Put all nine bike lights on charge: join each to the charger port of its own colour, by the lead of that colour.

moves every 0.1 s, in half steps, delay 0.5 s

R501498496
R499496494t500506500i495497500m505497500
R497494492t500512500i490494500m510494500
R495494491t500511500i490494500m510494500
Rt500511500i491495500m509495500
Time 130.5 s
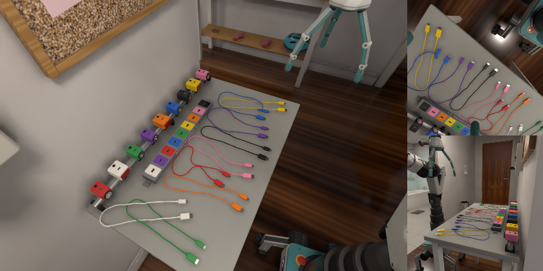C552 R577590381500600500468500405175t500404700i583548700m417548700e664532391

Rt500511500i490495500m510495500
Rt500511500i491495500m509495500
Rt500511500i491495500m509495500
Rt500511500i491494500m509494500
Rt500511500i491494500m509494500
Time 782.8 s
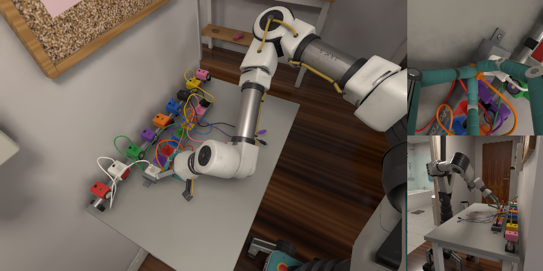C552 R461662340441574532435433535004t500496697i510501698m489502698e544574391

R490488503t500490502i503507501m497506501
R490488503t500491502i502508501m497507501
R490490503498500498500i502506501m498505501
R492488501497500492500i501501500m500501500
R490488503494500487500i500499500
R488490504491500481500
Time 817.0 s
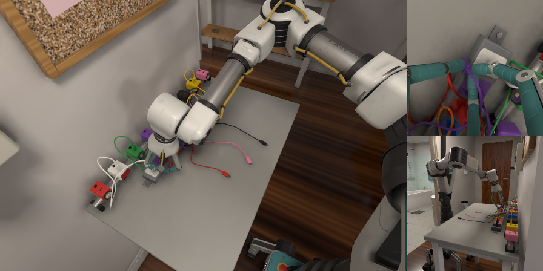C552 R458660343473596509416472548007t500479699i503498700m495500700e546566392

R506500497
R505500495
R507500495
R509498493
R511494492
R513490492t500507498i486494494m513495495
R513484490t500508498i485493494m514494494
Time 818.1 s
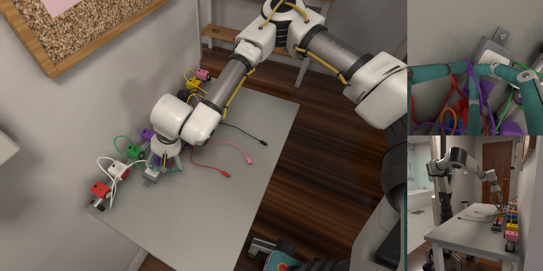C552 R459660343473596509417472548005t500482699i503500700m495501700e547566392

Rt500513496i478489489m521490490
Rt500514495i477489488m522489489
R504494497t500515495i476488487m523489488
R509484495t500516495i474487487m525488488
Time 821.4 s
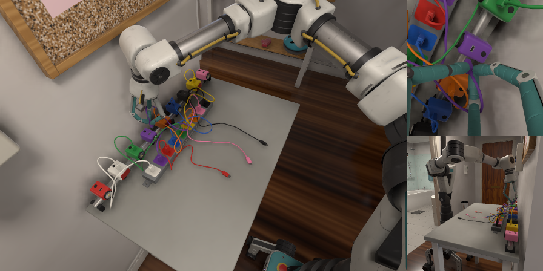C552 R447639377481598511414478547002t500485697i503500700m496500699e550558392

R495514480518498510500e491500495
R498512486515498508500
R499508492509500507500
R500504498
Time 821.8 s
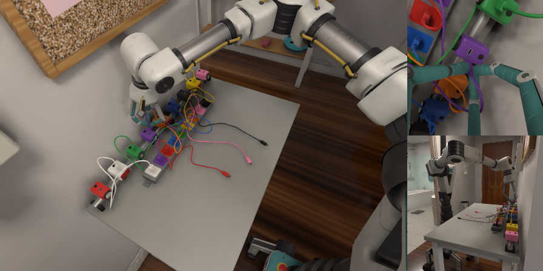C552 R446640375477596517415472545001t500485697i502500700m496500699e549558392

R500504500
R500504502
hold
R500504500t500524491i463480477m537480478
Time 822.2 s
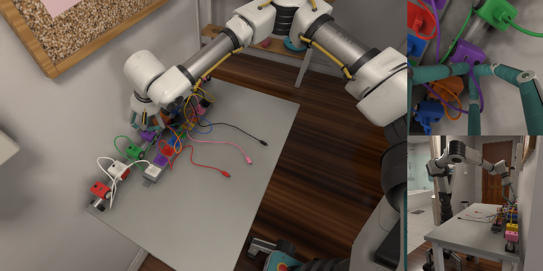C552 R445643373472592526416463540001t500486697i502500700m496501699e548558391

Rt500519494i469483482m531484483
Rt500513496i475487487m524487488
Rt500508498i481490491m518491492
Rt500503500i488494495m511495496
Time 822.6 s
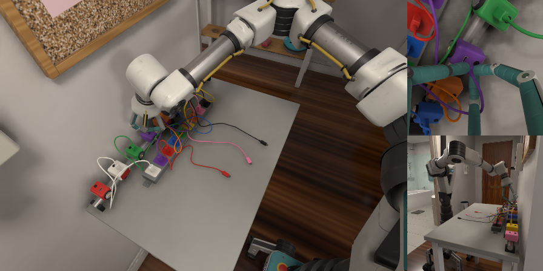C552 R444644373471592527417462540001t500486697i502500700m496501699e548559391

Rt500503500
hold
hold
R501504496
R503506495
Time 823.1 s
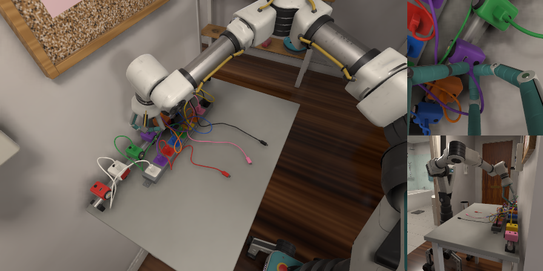C552 R444644374470592527417462540002t500485697i503500700m496501700e548559391

R507510493
R509514493
R511518492m512495495
R511514492t500506499i486494494m513494494
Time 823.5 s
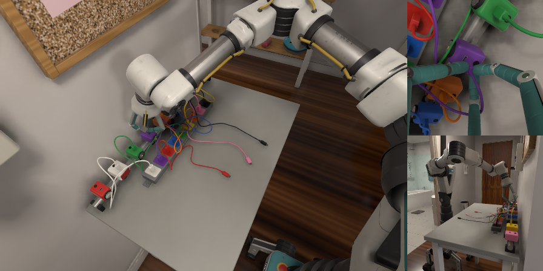C552 R444644374470592527417462540004t500483698i503501700m495501700e548559391

R513514490t500507498i485493493m515493493
R513516490t500508498i483492493m516493493
R511518492t500509497i482491492m518492492
R509518493t500510497i481490491m519491492
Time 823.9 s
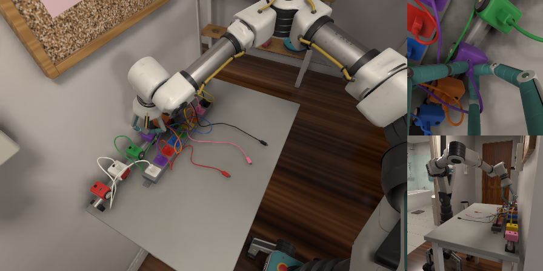C552 R445645373471592527417462540004t500483698i503500700m495501700e548560392

R507518495t500510497i480488490m520489491
R507516495t500511497i479486489m522488490
Rt500511496i477484488m524486488
Rt500512496i476483487m525485487
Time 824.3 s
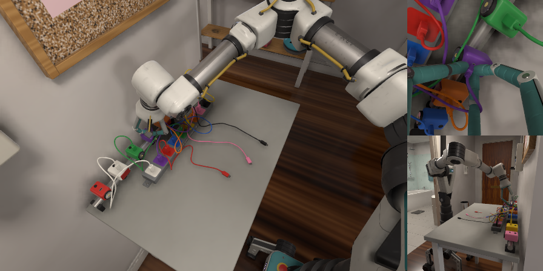C552 R447647372470592527417461540003t500484698i503501700m495502700e549561392

Rt500513495i475482486m526484486
Rt500513495i474481485m528483485
Rt500514495i472481484m529483485
Rt500515495i471480483m530482484
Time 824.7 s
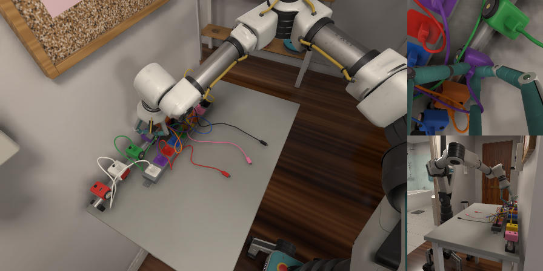C552 R447648372469591527417460540003t500487697i502504700m495504700e549561393

R504510497t500516494i470479482m531481482
R502506498t500517494i469478481m533480482
R498502500t500518493i467478480m534480481
R496498501t500519493i466477479m535479480
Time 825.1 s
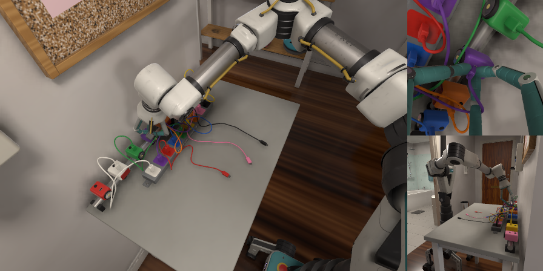C552 R447648372469591527418460540003t500488697i502504700m495504700e549561393

R496496501t500520492i465477478m536479479
Rt500521492i464477477m537479478
Rt500522491i463476476m539478476
Rt500523491i462476475m540478476
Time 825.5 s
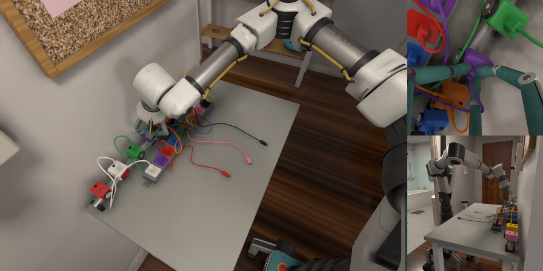C552 R447648372470591527417461540002t500488697i502504700m495503700e549561393

Rt500524490i461475474m541477474
Rt500525489i460475472m542477473
Rt500526489i459474471m543476472
R498498498497500496500t500522491i462475475m541478475
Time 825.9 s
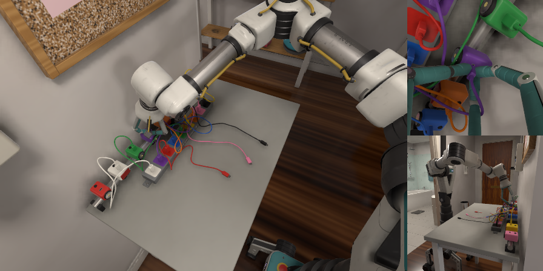C552 R446647372470592527417462540001t500488696i501503700m494502700e549561392

R496496501497500494500t500516494i469479481m534481481
R494496503495500491500t500512497i474482485m529484485
R494496503494500489500t500510497i477484487m525487487
R492498503492500487500t500508498i480486489m523488489
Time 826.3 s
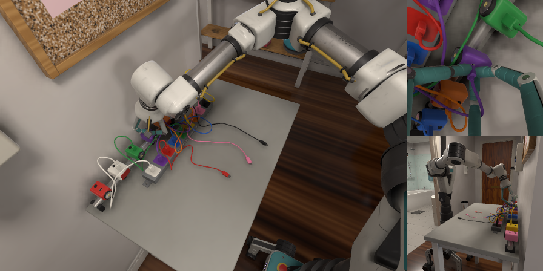C552 R446647372470592527417462540001t500489696i501503700m494502700e548561392

R490498503492500487500t500507498i481488490m521490490e480494485
R492500501494500489500i482489491m520491491
R494500501495500491500t500507499i483489492m519491492
Rt500506499i484490492m518492492
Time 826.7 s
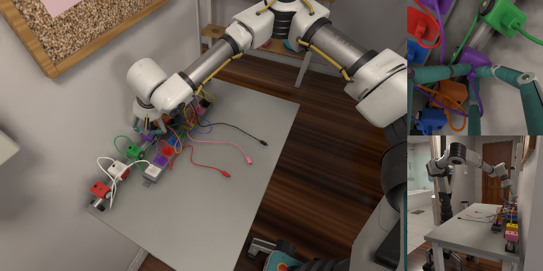C552 R446647373474593525416466541002t500487697i501502700m494502700e547561391

hold
Rm517493493
Rt500506499i485491493
hold
